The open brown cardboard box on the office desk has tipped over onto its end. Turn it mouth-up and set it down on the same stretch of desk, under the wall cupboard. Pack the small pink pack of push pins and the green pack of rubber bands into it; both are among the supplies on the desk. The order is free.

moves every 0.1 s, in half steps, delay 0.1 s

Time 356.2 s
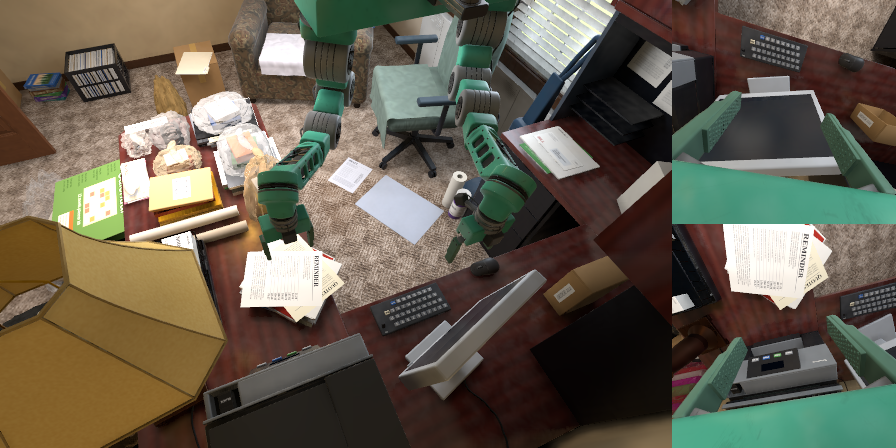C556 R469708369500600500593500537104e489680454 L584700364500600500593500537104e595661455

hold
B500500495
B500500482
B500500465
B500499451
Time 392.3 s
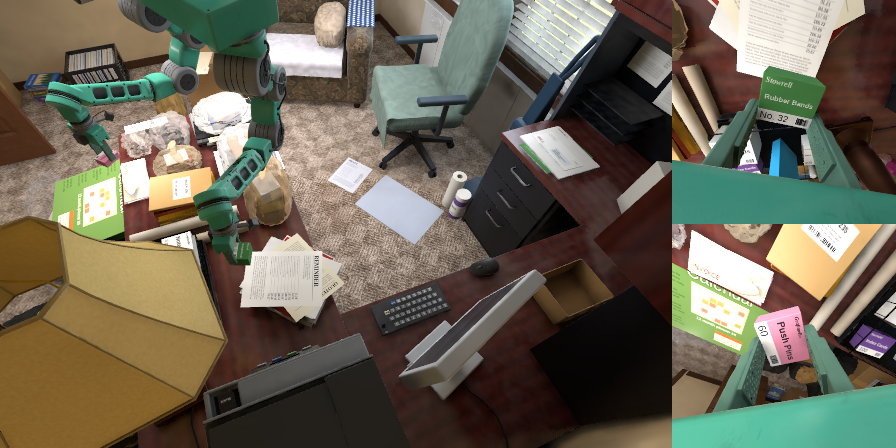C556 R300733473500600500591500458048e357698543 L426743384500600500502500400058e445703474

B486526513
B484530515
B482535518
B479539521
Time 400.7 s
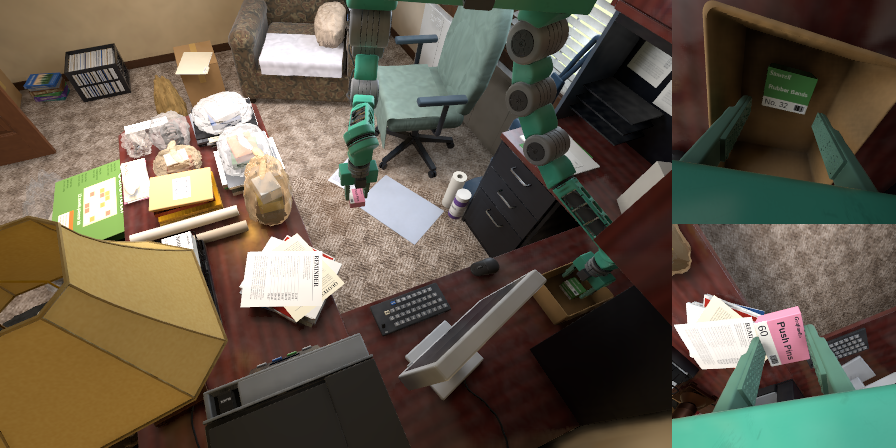C556 R516733433500600500599500517048e523698523 L711790386500600500537500407077e663701464

L483400522
L466414542
L451430559e459524563
L442448573e453528573
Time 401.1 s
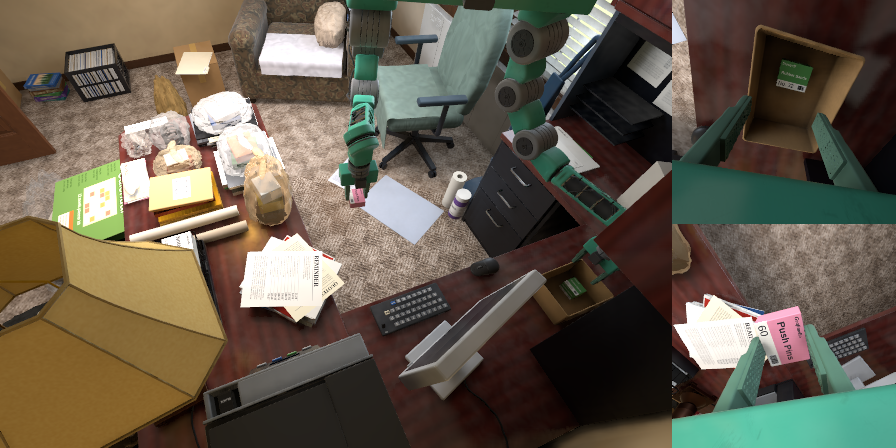C556 R516733433500600500599500517048e523698523 L706769392501600499537499407077e655705476

L438462579501500502527
L434468584
L433470585
L436468583
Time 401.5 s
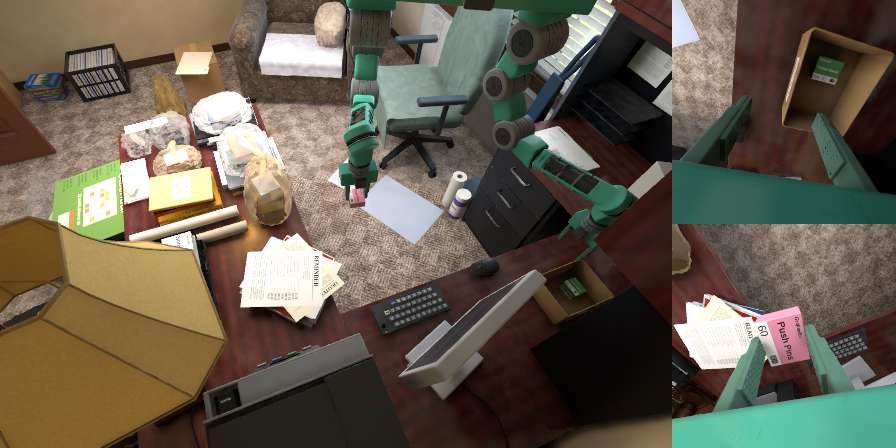C556 R516733433500600500599500517048e523698523 L693761409501600499537499407077e644708494

L436468580
L444474569
L458480555
L476488532
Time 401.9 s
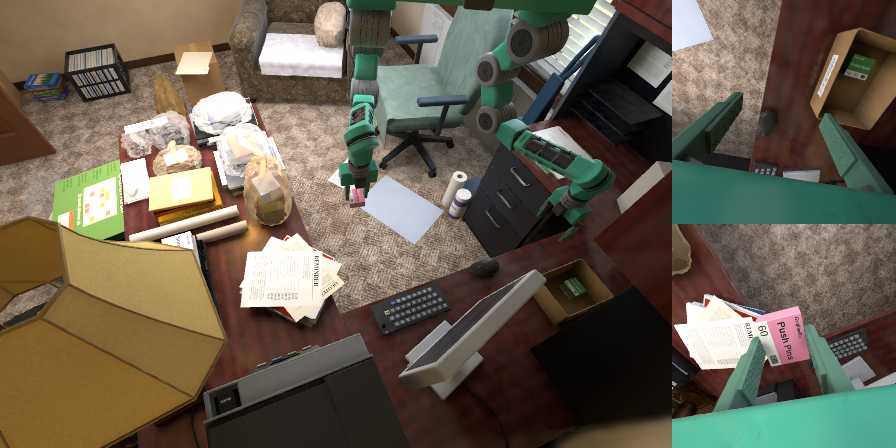C556 R516733433500600500599500517048e523698523 L680754425501600499537499407104e636707509

hold
hold
hold
hold
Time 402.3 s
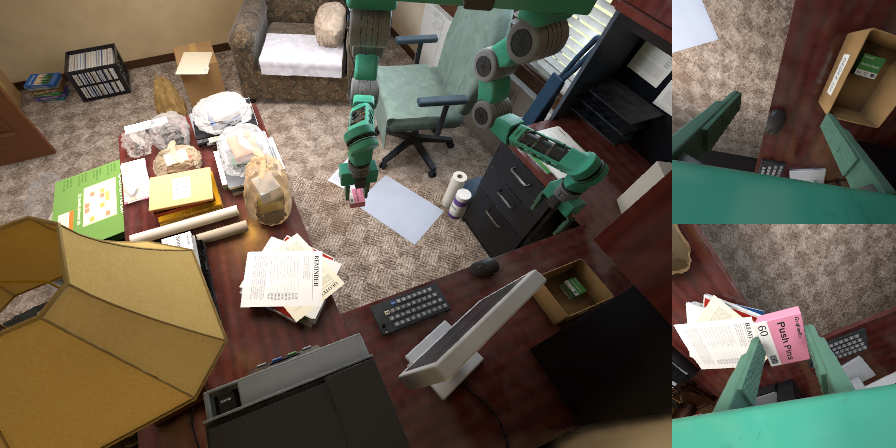C556 R516733433500600500599500517048e523698523 L678753427500600500537499407104e635707510

hold
hold
L498502501
hold
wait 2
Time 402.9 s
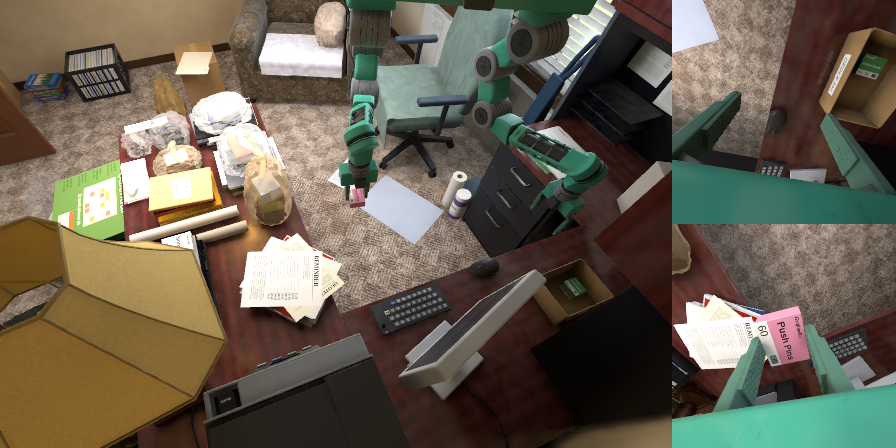C556 R516733433500600500599500517048e523698523 L678753428500600500537500407104e635707511

B500500501
B500500506
B500500512
B500500519
B500500525
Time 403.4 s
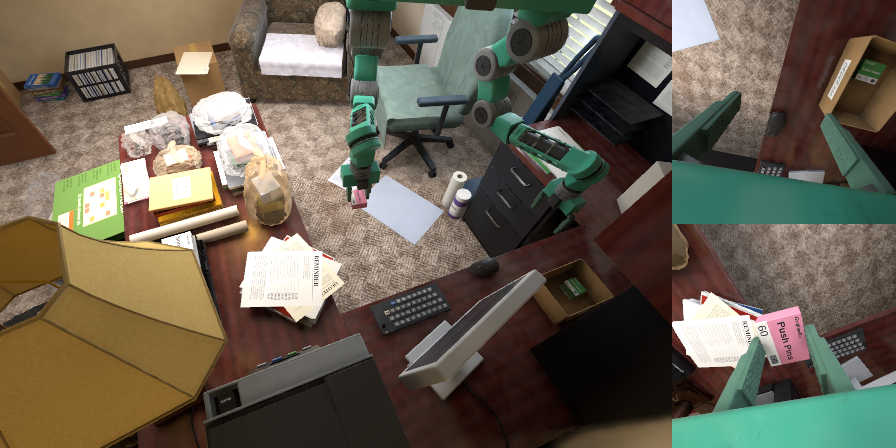C556 R518733430500600500598500521048e522698521 L681753431500600500540500409104e635707512

B500499531
B500499537
B500500543
B500500548
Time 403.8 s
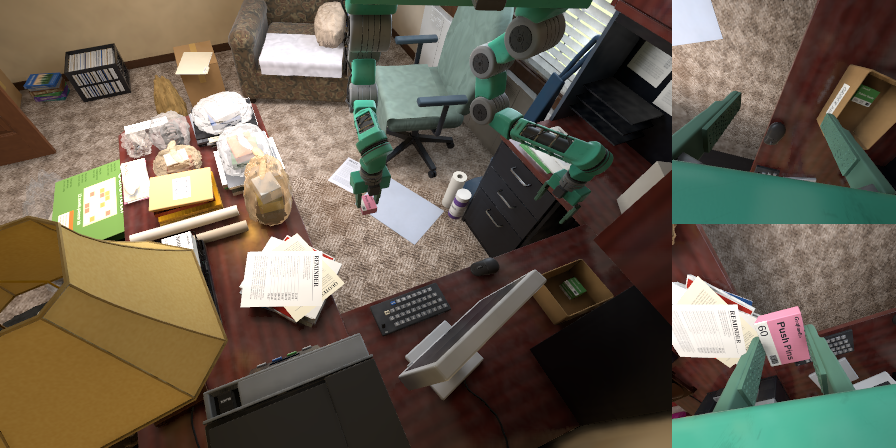C556 R527733424500600500595500531048e521698514 L689753443500600500550500414104e634707519

B500500553
B500500558
B500500563
B500500567
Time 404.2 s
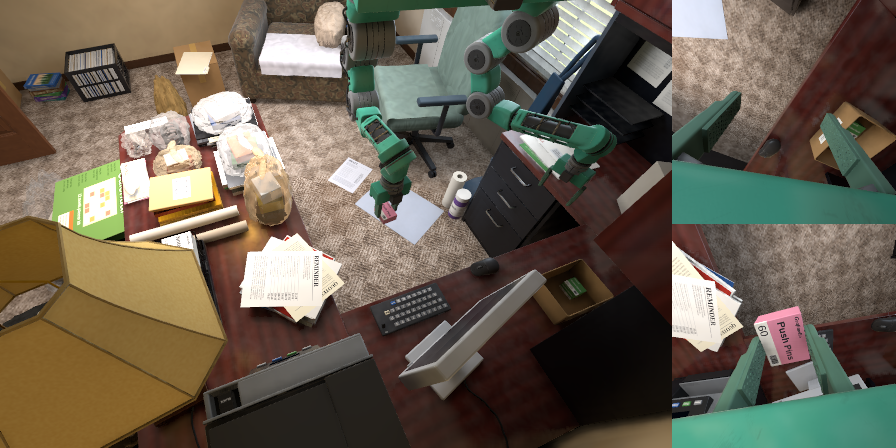C556 R543733416500600500588500548048e522698504 L699753463500600500565500424104e632707528

B500500570
B500500573
B501500577
B500499579
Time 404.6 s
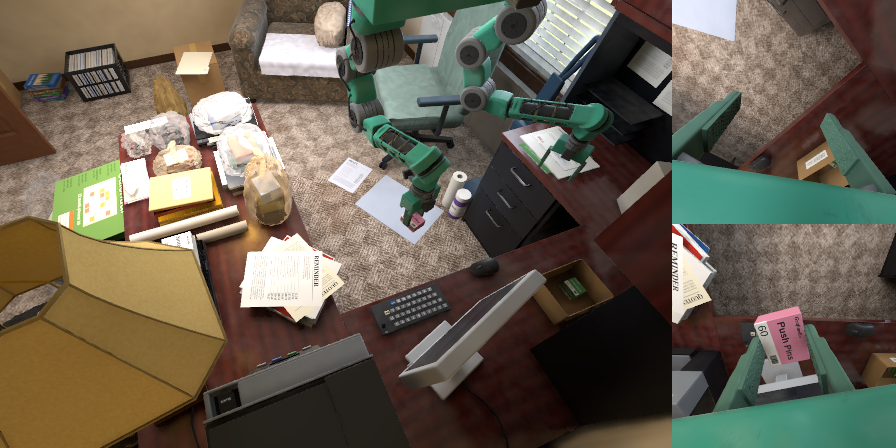C556 R565733410500600500575500566048e524698490 L706753491500600500580500440104e627707539

B500499580
B500500582
B500500582
B500500583
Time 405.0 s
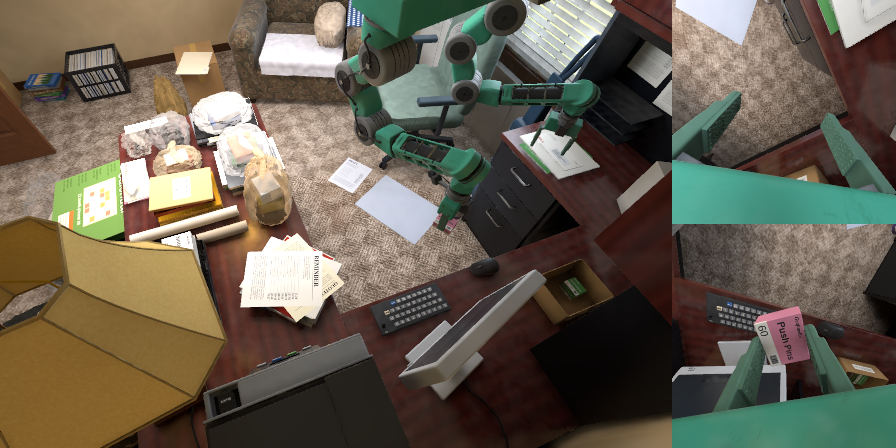C556 R591733409500600500556500583048e531698477 L707753522500600500593500462104e618707549

B500500583
B500500583
B500500582
B500500580
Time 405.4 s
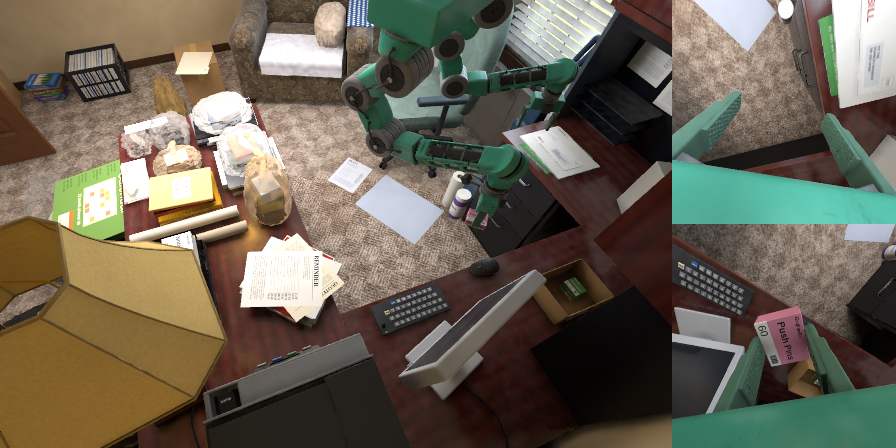C556 R616733415500600500533500594048e541698465 L700753554500600500599500487104e606707557

B500500578
B500500575
B500500573
B500500568
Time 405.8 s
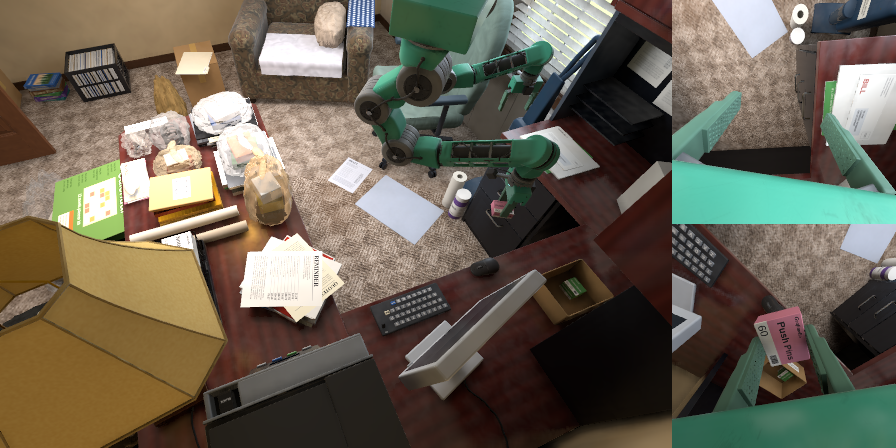C556 R637733426500600500510500599048e552698457 L686753581500600500599500511104e595707562

B500500565
B500500561
B500500557
B500500552
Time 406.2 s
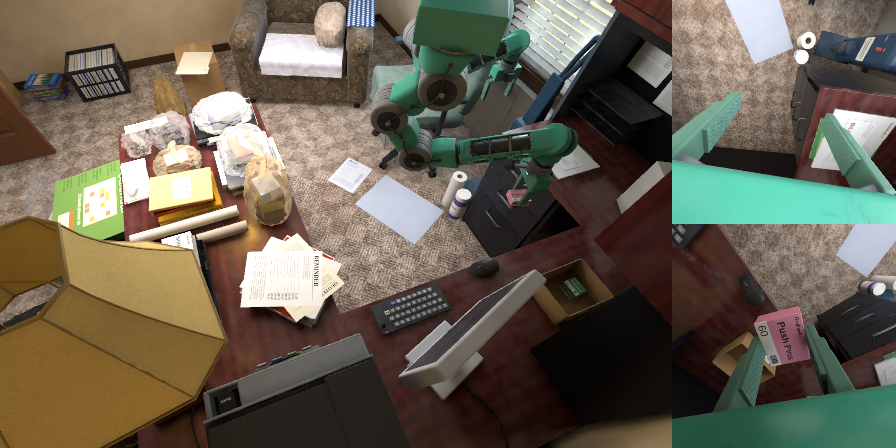C556 R652733438500600500491500600048e563698453 L671753599500600500596500529104e584707564

B500500547
B500500540
B500500534
B500500529
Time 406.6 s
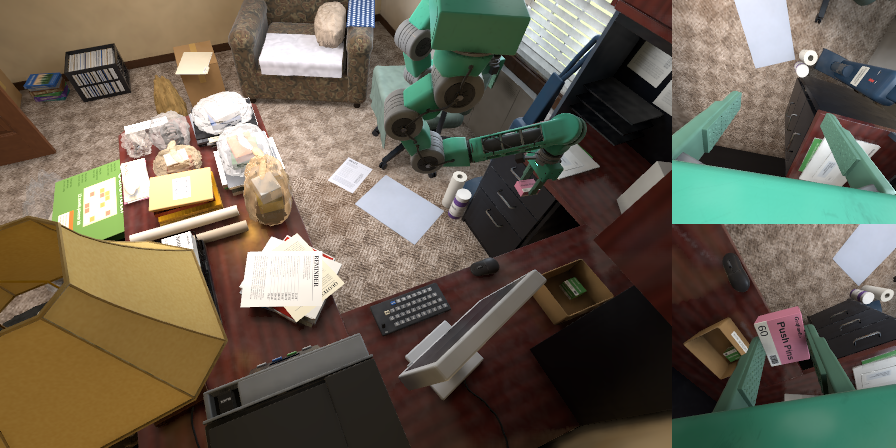C556 R660733448500600500479500598048e570698451 L659753610500600500591500541104e577707564

B500500523
B500500517
B500500511
hold
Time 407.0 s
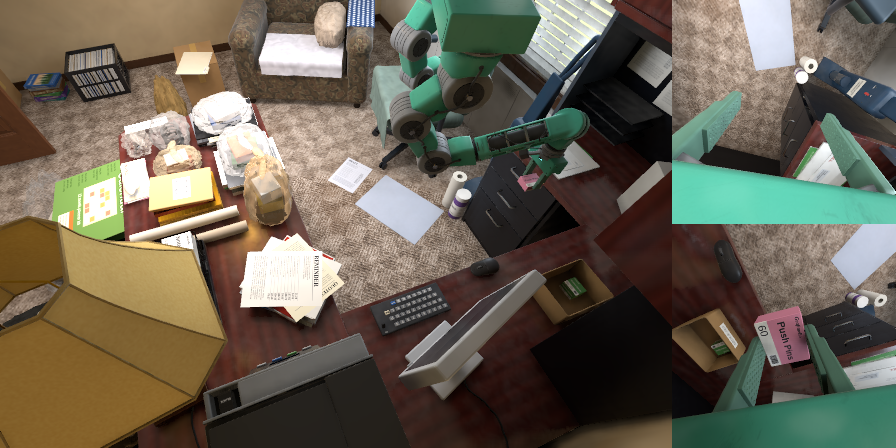C556 R664733452500600500473500596048e573698451 L653753614500600500589500546104e574707564

hold
hold
R509514479
R519530457500498500500
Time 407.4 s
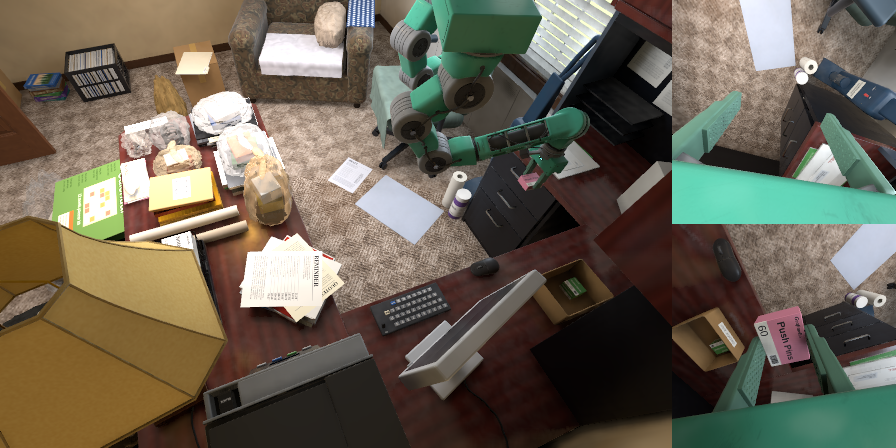C556 R664734451500600500473500596048e574699451 L653753614500600500589500546104e574707564

R526542437500496500500
R531546426
R534552420500496500500
R535552418
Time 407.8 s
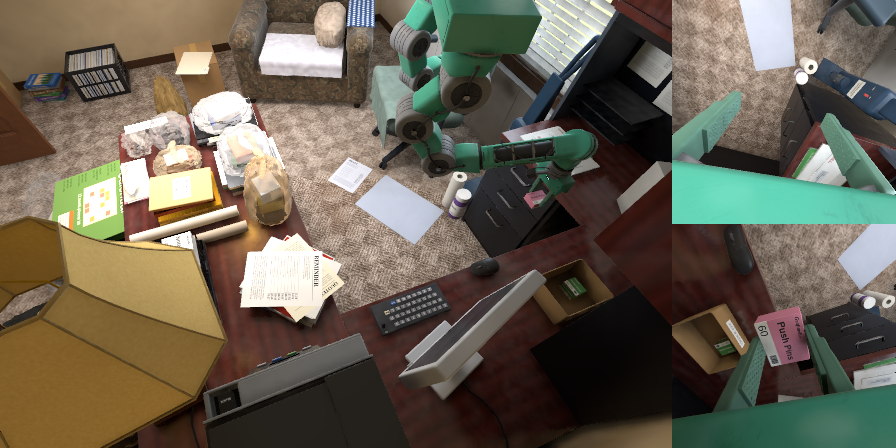C556 R671744436500600501470499596048e580702451 L653753614500600500589500546104e574707564

R534552420499496498500
R534552420
R535554421499496498500
R535552421
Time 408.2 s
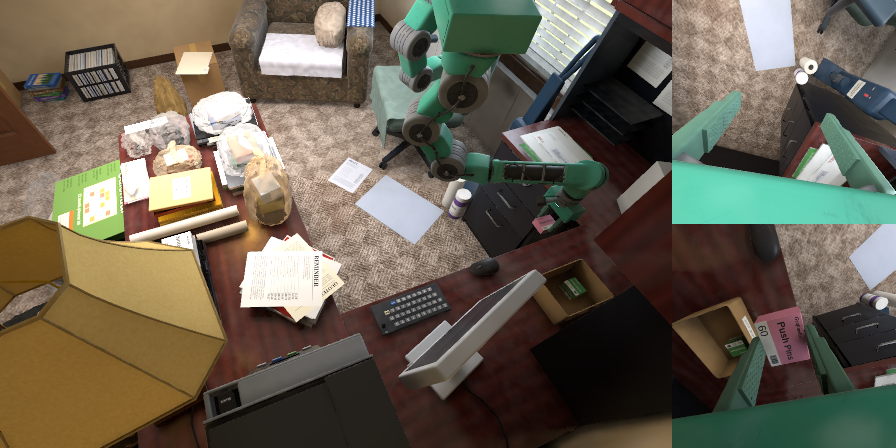C556 R678756418500600501468499595048e589704447 L653753614500600500589500546104e574707564

R535552421497496500500
R535552418
R535552418499496498500
R535550418499496498500
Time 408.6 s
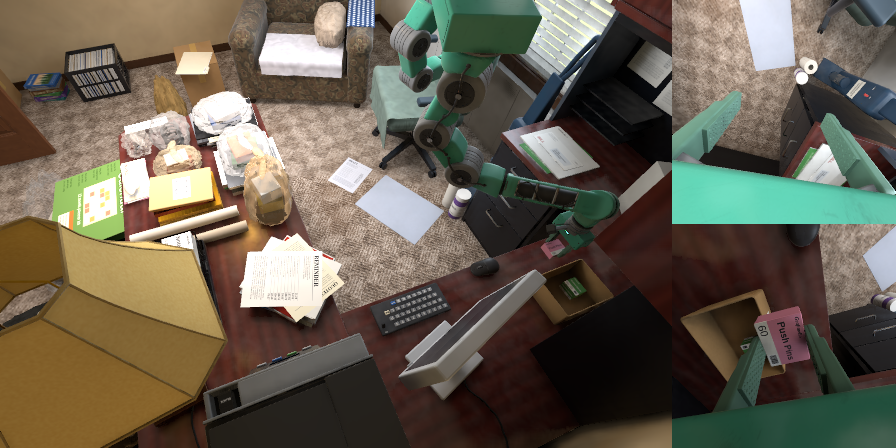C556 R686768401499600501465499594048e601704441 L653753614500600500589500546104e574707564

R535548418
R535542421499498498500
R530536432499498498500
R523528447499498498500
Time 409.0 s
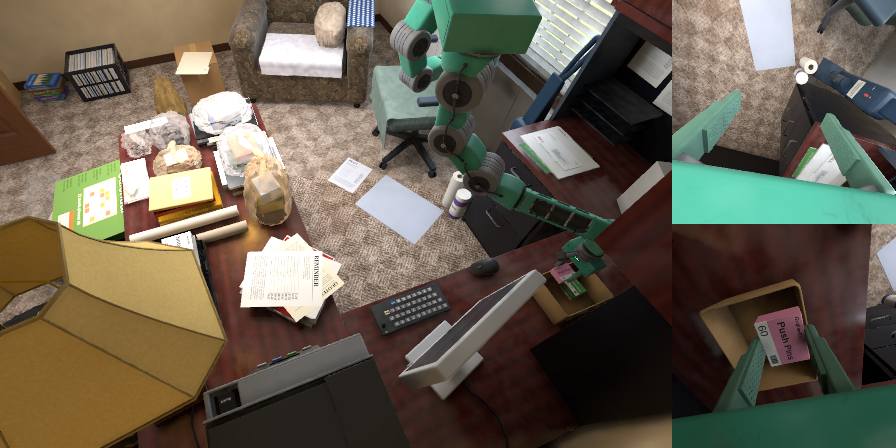C556 R693777384499600501464499593048e612701431 L653753614500600500589500546104e574707564

R514514471
hold
hold
hold
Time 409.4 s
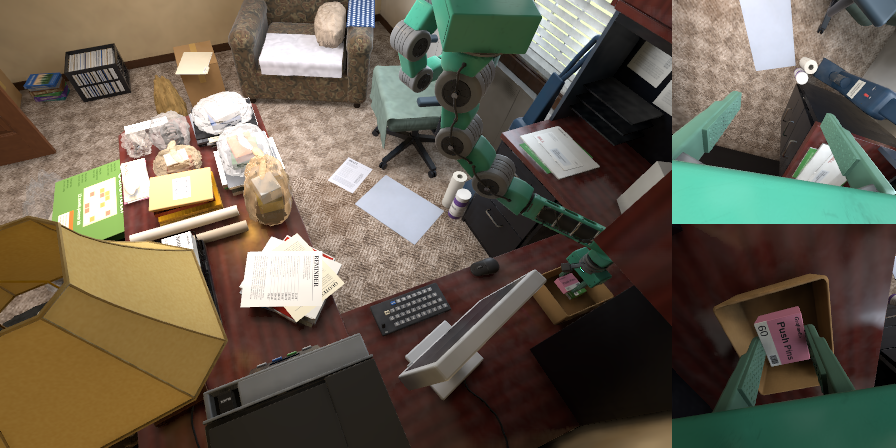C556 R694779381500600500463500593048e615700429 L653753614500600500589500546104e574707564

R502500499
hold
R501514502
R503536500
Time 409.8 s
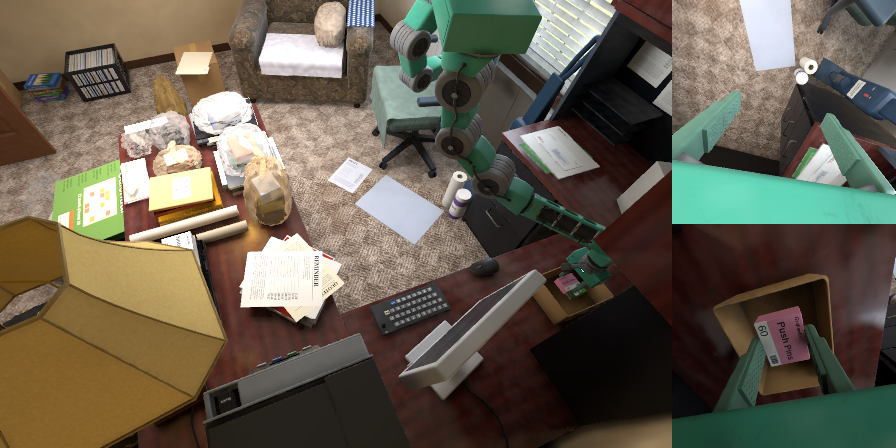C556 R695780381500600500463500593048e615700429 L653753614500600500589500546104e574707564

R504560502
R506578501
R507580503
R507568503499502498500
